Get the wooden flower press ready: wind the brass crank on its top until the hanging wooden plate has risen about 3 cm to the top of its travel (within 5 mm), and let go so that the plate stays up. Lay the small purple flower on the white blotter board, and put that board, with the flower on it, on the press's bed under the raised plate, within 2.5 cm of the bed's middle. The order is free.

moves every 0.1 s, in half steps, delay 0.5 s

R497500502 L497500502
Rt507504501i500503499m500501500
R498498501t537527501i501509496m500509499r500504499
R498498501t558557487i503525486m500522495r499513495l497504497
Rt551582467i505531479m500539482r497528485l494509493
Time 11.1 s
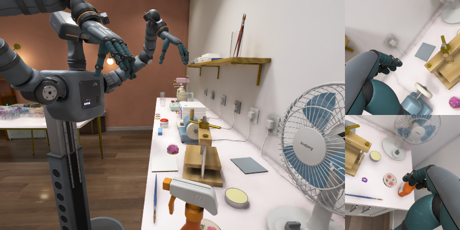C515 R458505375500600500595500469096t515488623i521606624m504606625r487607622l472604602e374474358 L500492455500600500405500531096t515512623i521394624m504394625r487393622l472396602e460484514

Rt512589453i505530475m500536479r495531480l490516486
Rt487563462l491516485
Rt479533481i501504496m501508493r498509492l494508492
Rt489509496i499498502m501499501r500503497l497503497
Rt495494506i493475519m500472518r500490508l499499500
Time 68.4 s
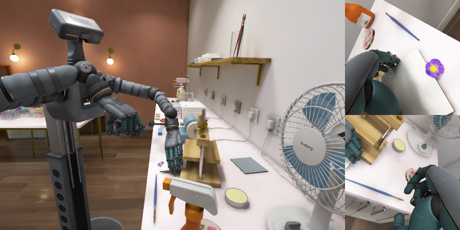C515 R464553373499600500599500486022t516521606i516572608m506544574r490540566l478539560e387520338 L504598417526596493516502599096t516518619i521388621m504387621r488389619l473397603e474537503

Lt501502499i500497498m500497498r500497498l500498499
Lt500504498i500494496m500496497r500495497l500496497
Lt500505497i500491492m500497498r500494496l500492494
Lt499504498i500491493
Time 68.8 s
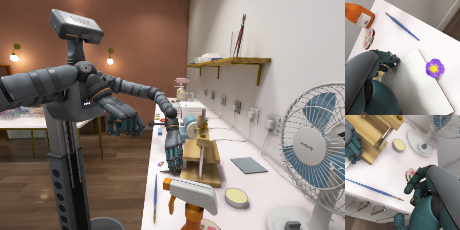C515 R464553373499600500599501486022t516521606i516572608m506544574r490540566l478539560e387520338 L504599417526596494516502599096t515519619i521386621m504386621r488388619l473397603e474537503

Lt500501499i500494495
Li500501500
L495500503499500491500
L490502503497500483500l499496497
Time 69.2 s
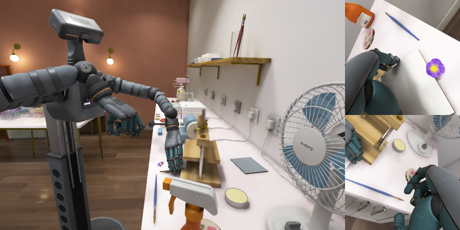C515 R464553373499600500599501486022t516521606i516572608m506544574r490540566l478539560e387520338 L505599417526596494516502599096t516524617i521383619m504382618r487383616l473394601e474537503

L485502506495500475500
L481502507495500468500l499496497
L479504503493500465500l499496497
L481506504492498463500
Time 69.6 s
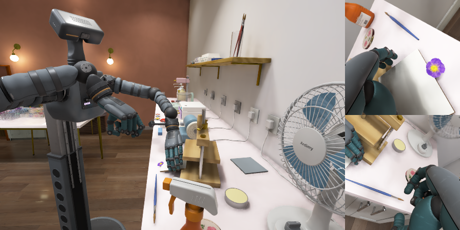C515 R464553373499600500599501486022t516521606i516572608m506544574r490540566l478539560e387520338 L505599417527596494516502599096t516525616i521379615m504381618r487381614l473390598e474537503

L484504505492498463500
L484504505494500462500l500499499
L481508504494500462500
L480510505492500463500
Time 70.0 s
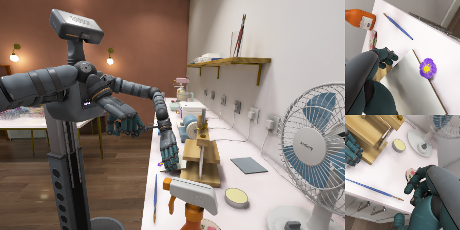C515 R464553373499600500599500486022t516521606i516572608m506544574r490540566l478539560e387520338 L502599417549586490516502599096t516525616i521381616m504381618r487381614l472386595e472539509

L484508505493500469500e472544507
L489506504496498477500
L492502502499500487500
hold
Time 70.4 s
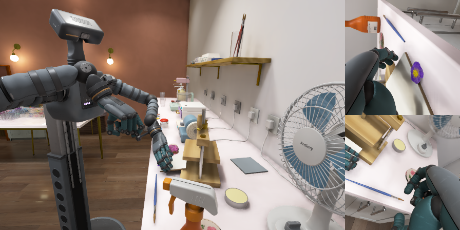C515 R464553373499600500599501486022t516521606i516572608m506544574r490540566l478539560e387520338 L499600418571569486516503599096t516525616i521381616m504381618r487381614l472385594e465552513

hold
hold
L499500503
Lt499497502i500504503m500504503r500504503l500504503
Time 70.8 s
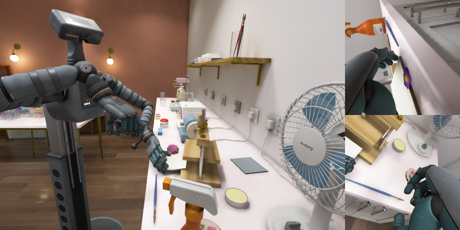C515 R464553373499600500599501486022t516521606i516572608m506544574r490540566l478539560e387520338 L497601418582555485516504599096t516525616i521381616m504381618r487381614l472385595e460560514

Lt499495503i500505503r500505503l500505504
Lt500495503i500505503m500504503r500505503
Li500504503m500504503r500504502
Li500501501m500501500r500503502
Lt500499500i500501500r500504503l500501501
Lt500497501i500502500m500500499
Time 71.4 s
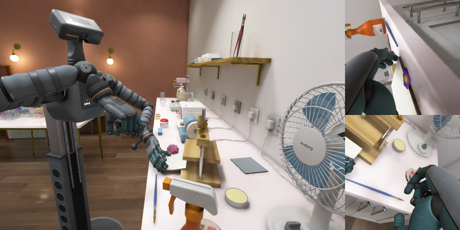C515 R464553373499600500599500486022t516521606i516572608m506544574r490540566l478539560e387520338 L497601418582555485516504599096t515523617i521384618m504384620r487384616l472390598e460560514

Lr500502501
Lt500494502i500505503m500503502r500503501l500502502
Lt500496501
Li500506503r500502501
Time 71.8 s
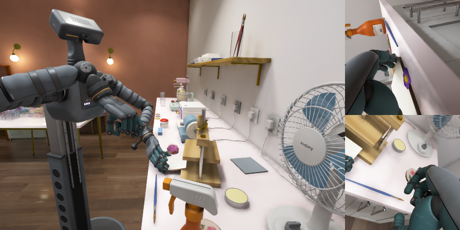C515 R464553373499600500599500486022t516521606i516572608m506544574r490540566l478539560e387520338 L497601418582555485516504599096t515520619i521386620m504387621r488388619l472392600e460560514

Li500508503m500502501
Lr500501501
Li500506502
hold
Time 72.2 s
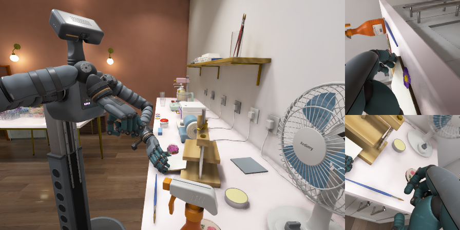C515 R464553373499600500599500486022t516521606i516572608m506544574r490540566l478539560e387520338 L497601418582555485516504599096t515517620i521385619m504389622r488392621l472395601e460560514

L501498502501500502500
L505494501501500506500
L510488501501500513500
L513482499504500519500
L515482498504500519500
L513484499503502517500i500507503
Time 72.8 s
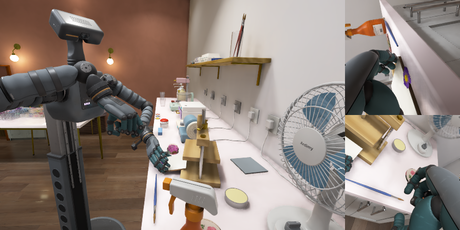C515 R464553373499600500599500486022t516521606i516572608m506544574r490540566l478539560e387520338 L497601418582555485516504599096t515518619i521386619m504391623r488393622l472395602e460560514

L514488501502502515500
L519492500501500513500
L521492497501500509500
L521494497500500504500
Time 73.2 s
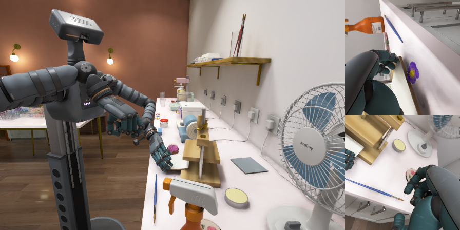C515 R464553373499600500599501486022t516521606i516572608m506544574r490540566l478539560e387520338 L500599418575565486515503599096t515518619i521386619m504391623r488393622l472395602e465553513

L521498499
L521498499
L516498500
L507500500
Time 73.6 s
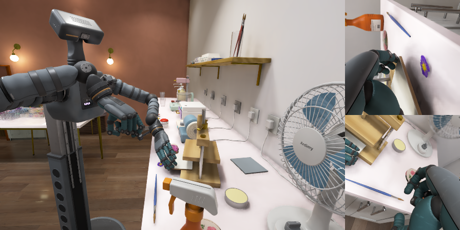C515 R464553373499600500599500486022t516521606i516572608m506544574r490540566l478539560e387520338 L504597417568572486516504599096t515518619i521386620m504391623r488393622l472395602e469546511

hold
hold
hold
hold
